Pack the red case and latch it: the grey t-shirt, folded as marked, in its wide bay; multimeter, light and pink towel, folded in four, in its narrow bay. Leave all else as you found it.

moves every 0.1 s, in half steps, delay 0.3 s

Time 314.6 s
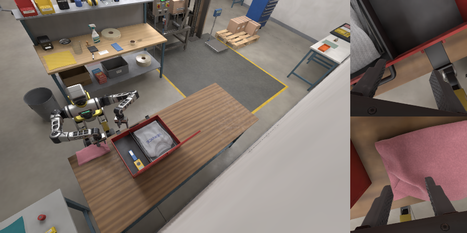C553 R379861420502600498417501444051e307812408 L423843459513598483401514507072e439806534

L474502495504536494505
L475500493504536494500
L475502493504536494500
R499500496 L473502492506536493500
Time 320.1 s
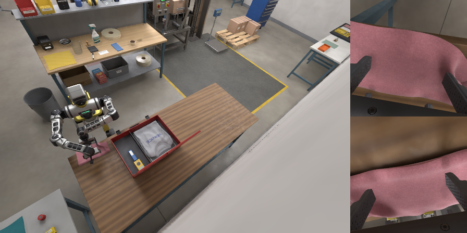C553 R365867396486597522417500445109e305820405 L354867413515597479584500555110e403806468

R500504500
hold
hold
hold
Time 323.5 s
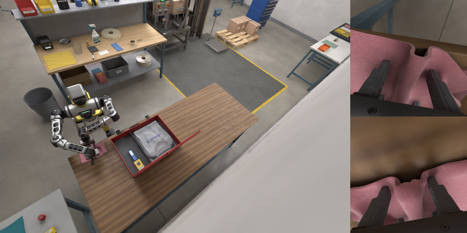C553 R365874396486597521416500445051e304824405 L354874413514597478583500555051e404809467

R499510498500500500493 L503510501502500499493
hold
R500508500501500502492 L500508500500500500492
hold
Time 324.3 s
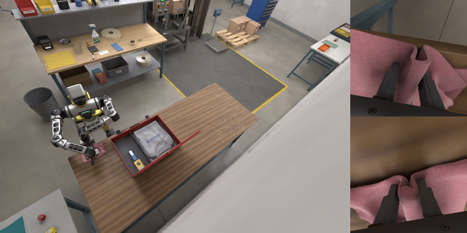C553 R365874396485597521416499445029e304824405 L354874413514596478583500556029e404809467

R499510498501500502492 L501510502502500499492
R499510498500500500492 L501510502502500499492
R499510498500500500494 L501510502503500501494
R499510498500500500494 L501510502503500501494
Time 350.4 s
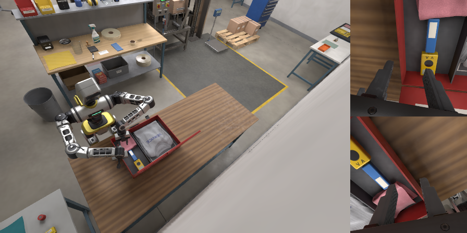C553 R433821372484598514407490464036e370766361 L437818402505596472590507543046e483751469

R477494481492482490500 L530466516493472499500
R477494481492480490500 L533462513491472499505
R477494481490478491500 L538456508489472500500
R477494481490478491497 L543452504488470503507e502486542
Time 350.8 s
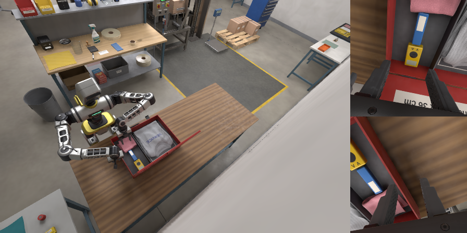C553 R428820368490599507412494453036e361764356 L443811406516595471580505560055e483747475

R477494481490476491500 L548448500486468503500e499486541
R479492480488474492500 L552444496486468503506e500490537
R479492480489474494500 L555442493484468504500e499494530
R478494483489474494497 L556442490484468504506e498492527
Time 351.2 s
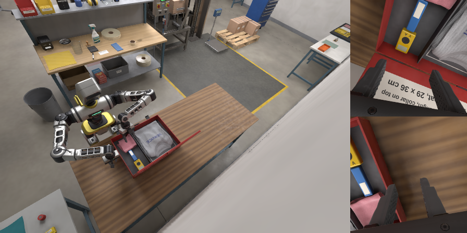C553 R423819364497600498420497440033e353762353 L452802408522592468564512576067e484745483

R478494483487472494500 L558442488484468504500
R477492481487470494500 L559440485483468507506
R478492483485470495500 L560442482481470507500
R479492485485470495495 L557446481483470507504
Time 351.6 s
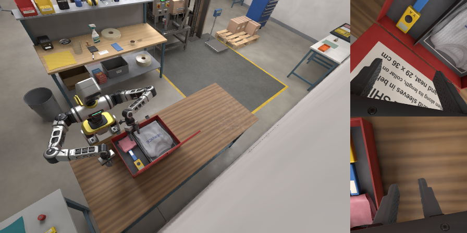C553 R418817359504599490434495425030e345761350 L464789407527589463543523587079e483743491

R481492484486468497500 L555450480483472507500
R481492484484468498497 L551454482483474505504
R481492486484470498500 L549460482483476505500
R482492488485470500497 L546464481483478507503
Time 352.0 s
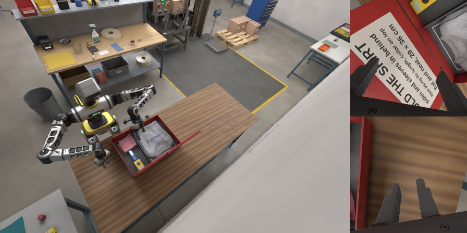C553 R413815356512597481453488413025e336760349 L477776404532586459520536591089e483742493

R482492488483470500500 L546466479485478506500
R482492488483470500497 L547466477485480506503
R484492487484470502500 L546468475485482506500e496490489
R485492489482470503497 L544470476485482506503
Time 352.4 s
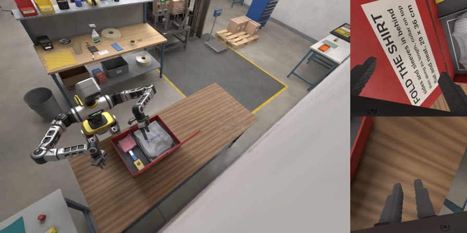C553 R409813352519594473474478406019e329760349 L488767399535582454501548588096e483741492

R485492489482470503500 L544470476485482506500
R485492489482472503497 L545472473485482506500
R485492491480472504500e472492505 L545474473485484506500
R485492491480472504500 L543476472485484506504
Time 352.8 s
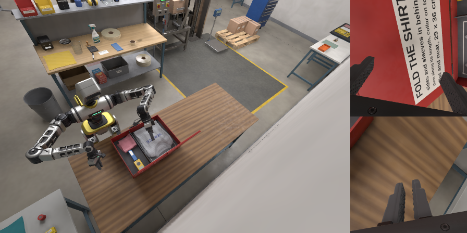C553 R405812350525590465497465406013e322760349 L498760394538578451486557581102e482740489

R485492491481472506500 L543476472485484506500
R488492492481472506497 L542476470487486505500
R488492492481472506500 L543478472487486505500
R488492492480474508495 L542480470487486505504
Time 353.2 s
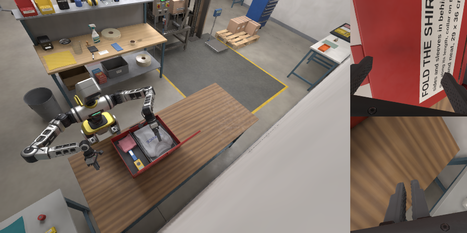C553 R402810348531585458518451414010e316759350 L508754388541575448472565571106e481739484

R488490492478474509500 L542478470487488505500
R489492494479476506500 L538480472487488505500
R492496497488486503500 L523490482
R497498499496496501500
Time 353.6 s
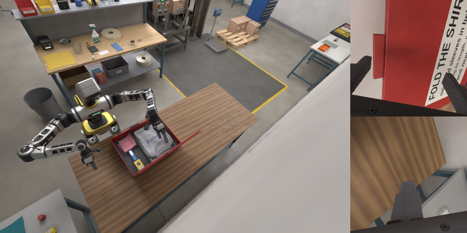C553 R399808346537580453538441429000e310759351 L517749382543572445462570561110e479739477

R500500500
hold
hold
hold
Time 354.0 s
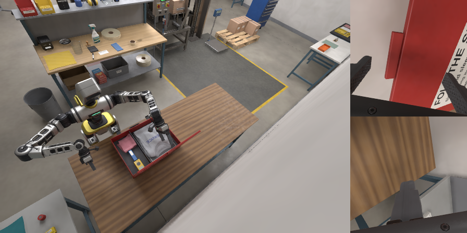C553 R398807345540576449547435440000e307760352 L523746378544570444457572555110e478738471

hold
R499500503
hold
R500500500
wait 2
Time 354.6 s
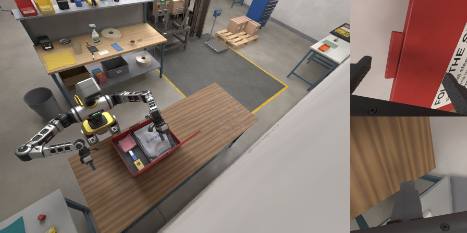C553 R397807345540577449547436440000e307760352 L523746378545569444457572555110e478738472

L508510493
L513520484
L514526481
L514526481
L514524481498498501500
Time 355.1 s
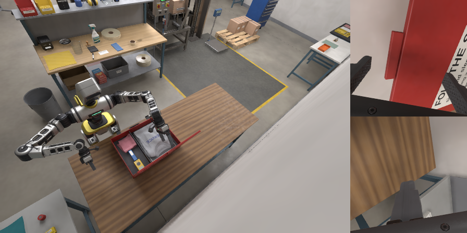C553 R397807345540576449547436440000e307760352 L524748377545569444457572555110e478739471

L515524483
L515524483500500500500
L512524482
L513524484
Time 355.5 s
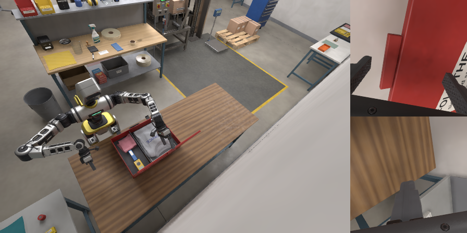C553 R397807345540577449547436440000e307760352 L527753373545569443456572554110e478741467

L515524483
L514526481
L513524484
L507514491
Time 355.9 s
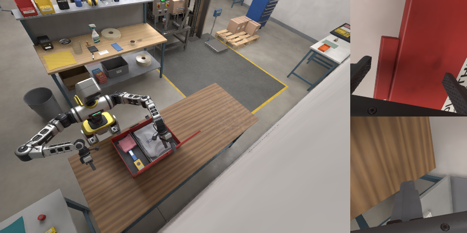C553 R397807345540577449547436440000e307760352 L530759369544570444457572554110e478744463

hold
hold
L500500500
hold
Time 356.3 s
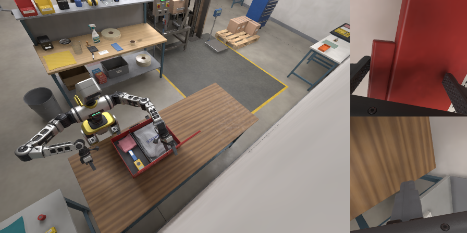C553 R398807345540577449547436440000e307760352 L532763367544569443457572554110e477747459

L500500500500500500494
L498500501
L499500503500500500488
L499498503
L497498503500500500496
L495496504
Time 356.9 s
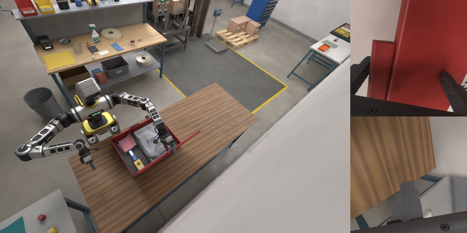C553 R397807345540577449547436440000e307760352 L532763367545569443457572554104e477747459

L494494507500500500496
L491492510
L488492513500500500496
L487490516
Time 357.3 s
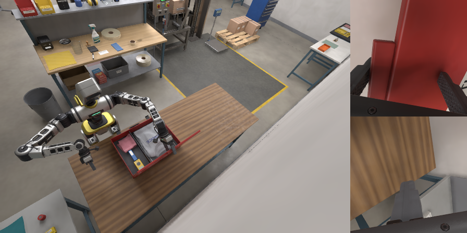C553 R398807345540577449547436440000e307760352 L531762367545569443457572554090e477746460

L488492518500500500495
L488490518
L488492518500500500494
L488488518
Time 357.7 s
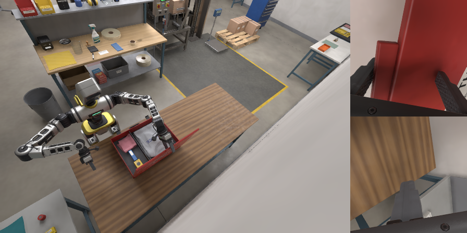C553 R398807345540577449547436440000e307760352 L529760370545569443457572554082e479745464

L486490519500500500494
L485486521e503486525
L483488522500500500493
L481486523
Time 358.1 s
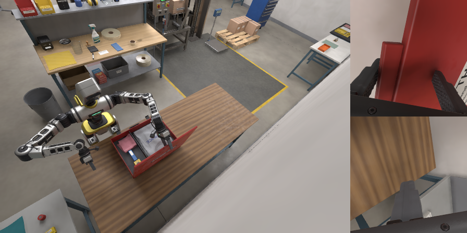C553 R397807345540577449547436440000e307760352 L526757374545569443457572554071e480744470

L481490523501500502494
L482488525
L482492525500500500494
L482492525499500498496
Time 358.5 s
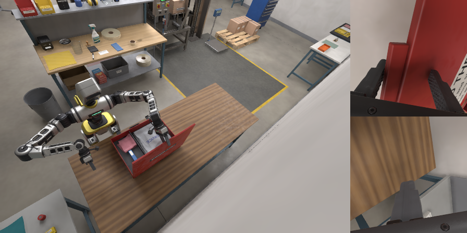C553 R397807345540577449547436440000e307760352 L522755379545569443457572554063e481742476

L483496522499500498497
L483496522
L483498522
L483496522
